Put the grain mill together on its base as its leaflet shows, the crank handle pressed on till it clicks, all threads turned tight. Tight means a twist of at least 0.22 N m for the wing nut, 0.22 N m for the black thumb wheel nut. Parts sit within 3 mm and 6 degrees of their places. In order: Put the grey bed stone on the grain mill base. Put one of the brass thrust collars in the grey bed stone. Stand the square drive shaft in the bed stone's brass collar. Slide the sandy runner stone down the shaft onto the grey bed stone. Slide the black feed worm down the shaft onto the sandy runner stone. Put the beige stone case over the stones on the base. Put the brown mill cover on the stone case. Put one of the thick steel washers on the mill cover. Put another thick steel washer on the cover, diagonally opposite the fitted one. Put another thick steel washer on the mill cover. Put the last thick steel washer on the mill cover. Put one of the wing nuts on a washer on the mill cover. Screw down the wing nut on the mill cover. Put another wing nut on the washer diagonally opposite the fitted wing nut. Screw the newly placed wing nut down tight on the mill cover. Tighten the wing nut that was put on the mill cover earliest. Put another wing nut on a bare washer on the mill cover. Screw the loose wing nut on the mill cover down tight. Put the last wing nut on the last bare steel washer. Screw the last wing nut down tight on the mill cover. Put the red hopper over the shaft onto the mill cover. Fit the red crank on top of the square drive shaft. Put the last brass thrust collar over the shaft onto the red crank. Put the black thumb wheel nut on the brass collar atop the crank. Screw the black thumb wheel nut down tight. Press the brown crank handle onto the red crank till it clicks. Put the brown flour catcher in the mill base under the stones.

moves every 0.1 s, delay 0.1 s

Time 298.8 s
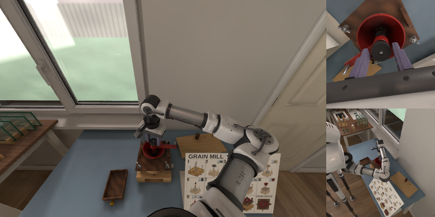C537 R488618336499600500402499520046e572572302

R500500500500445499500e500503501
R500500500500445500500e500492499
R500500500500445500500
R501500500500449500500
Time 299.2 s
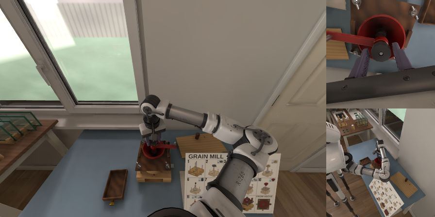C537 R488618336499600500417499444046e572571302

R500501500500467500500
R500500500
hold
hold
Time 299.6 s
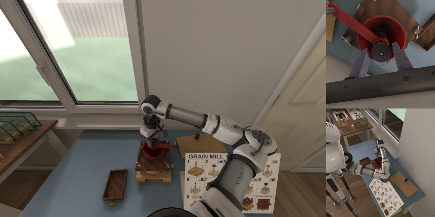C537 R488618336499600500437499423046e572572302

R500500500500500500460
R500500500500500500460
R500500500500500500460
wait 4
R500500500500500500462
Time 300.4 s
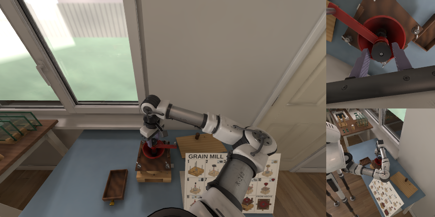C537 R488618336499600499437499422036e572572302

R500500501500504500500
R500500501500522500500
R500500501500542500500
R500500501500553500500
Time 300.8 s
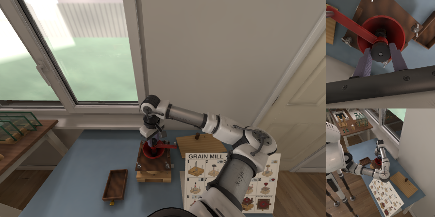C537 R488618336499600499422499437036e572571302

R501500501500555500500
R501500501500555500500
R501500501500555500500
R501500501500556500500
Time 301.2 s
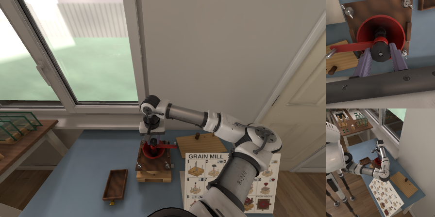C537 R488619336499600500400499510036e572566301

R501500501500556500500
R501500501500556500500
R501500501499555500500
R501500501499555500500
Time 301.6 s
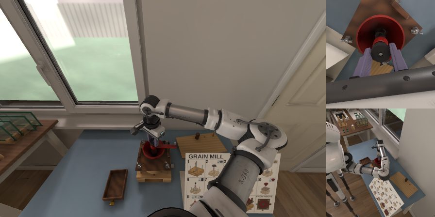C537 R488619336499600500438500578036e572561300

R502500501500556500500
R502500501500556500500
R502500500499555500500
R501500500499555500500
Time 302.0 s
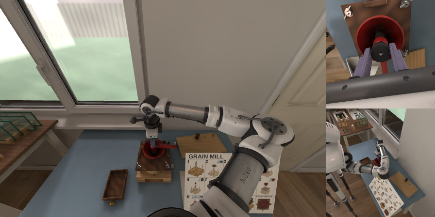C537 R488619336499600500512500599036e571555299

R501500500499556500500
R501500499499556500500
R501500499499555500500
R501500499499555500500e501499499
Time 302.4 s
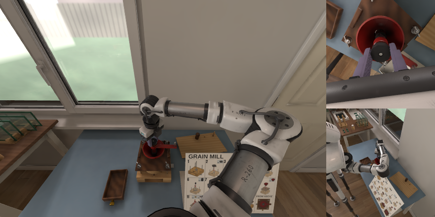C537 R488619337500600501579500561036e570548298

R501500499499555500500
R501500499499556501500e501504500
R500500499499556501500e502505500
R500500499499555501500
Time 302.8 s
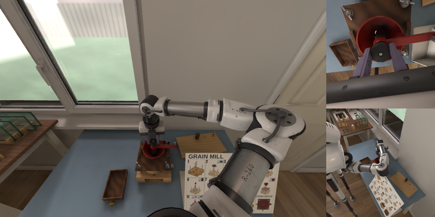C537 R488619337500600500599500486036e570549298

R500500499500555501500e500499499
R500500499500555500500e501504501
R500500499500554500500
R499500499500554500500
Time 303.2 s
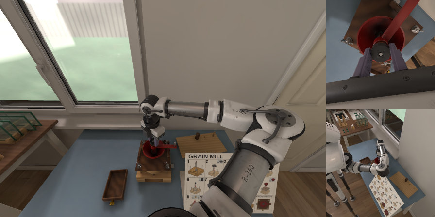C537 R488619336500600500559500419035e570548298

R499500499500551500511
R499500499500533500500
hold
R499500500
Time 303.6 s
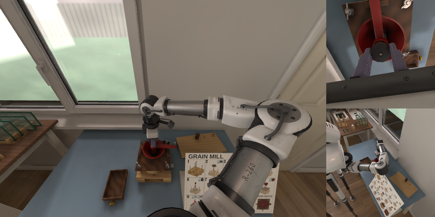C537 R489619336500600500505500400035e568543296

hold
R500500500500500500500
R500500500500496500500
R500500500500478500500
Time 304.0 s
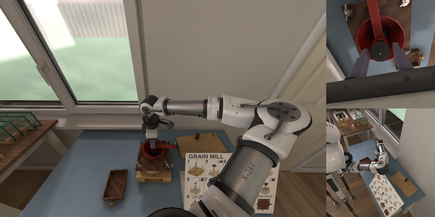C537 R488619336500600500505500400046e568543297

R500500500500458500500e506518504
R500500500500447500500
R501500501500445500500
R500500500500445500500
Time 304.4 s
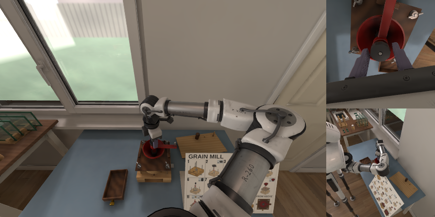C537 R488619336500600500561500421046e570550298

R500501500500445500500
R500501500500445500500
R501500500501445500500e503516502
R500500500501445500500
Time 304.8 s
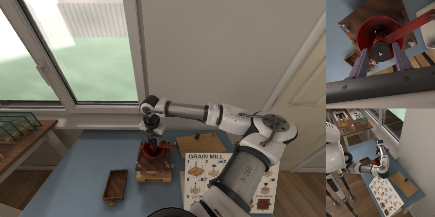C537 R488619336500600499599500488046e571557299

R500500500500445500500
R500500500500445500500
R500500500500445500500e501516503
R501500500500445500500
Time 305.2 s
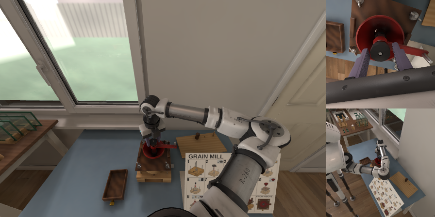C537 R488619336499600500577501563046e572563301

R500500500500445500500
R500500500501445500500
R500500500500445500500
R501500500500445500500
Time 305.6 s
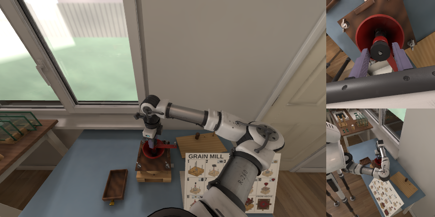C537 R488619336499600500508500600046e572567301

R500500500500445500500
R500500500501445500500
R500500500501445500500e499512502
R500501500500445500500
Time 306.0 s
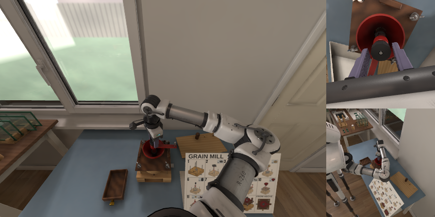C537 R488618336499600500434499575046e572572302

R500501500500445499500
R500500500500445499500e501491499
R499499500500445500500
R500499500500445500500
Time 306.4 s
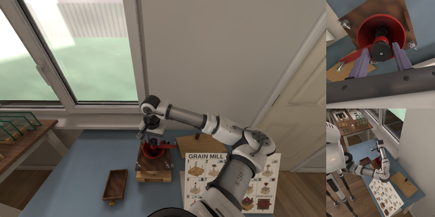C537 R488619336500600500400500505046e572571302

R500501500500445500500
R500501500500445500500
R500500500500449500500
R500499500500468500500
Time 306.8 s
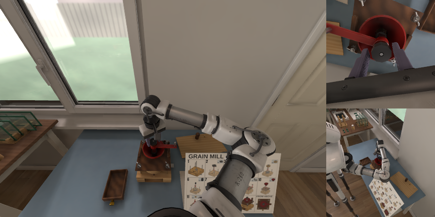C537 R488619336499600499426499432046e572575303

R500500500500488500500
R500500500500498500500
hold
R500500500500500500460
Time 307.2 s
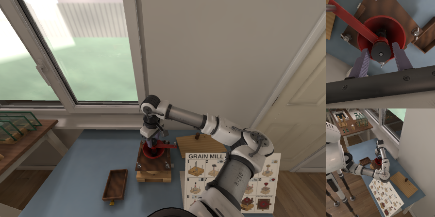C537 R488619336499600499441499419046e572575303

R500500500500500500460
R500500500500500500460
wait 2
R501500501501500500465
R501500501500504500500
